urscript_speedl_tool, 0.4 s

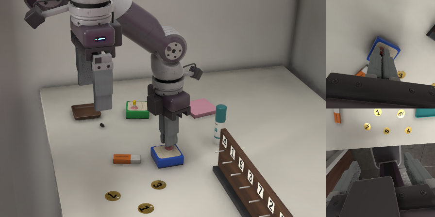R -108 397 829, 0 100 0, 38 0 -93, 94. L 26 617 1046, 4 100 2, 57 -1 -82, 7. Camera 667, 1 46 89, 100 -2 0

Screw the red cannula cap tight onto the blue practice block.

speedl(in_tool([0.001, 0.000, 0.000, 0.00, 0.00, 0.00]), a=5) # right
rq_move(0) # right
speedl(in_tool([0.001, 0.000, 0.001, -0.01, -0.01, 0.05]), a=5) # left
rq_move(207) # left
